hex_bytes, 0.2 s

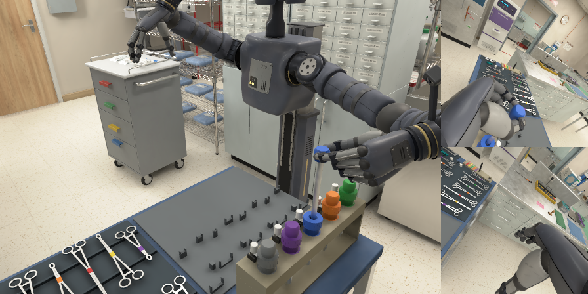R -203 196 976, 0 100 0, -83 0 -56, 96, tips 15 -12 123, 21 106 124, 4 106 125, -13 107 122, -28 104 102. L 180 284 508, -74 36 57, 62 1 79, 12, tips 17 -27 124, 16 -64 125, 6 -45 63, -10 -43 56, -22 -42 51. Base. Camera 590, -1 46 89, 100 3 0

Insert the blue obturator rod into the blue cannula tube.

800800800800800800000800800800800800800800800800800800800800800800800800800800800800FFF800800800800800800800800800800800800800800800800800800
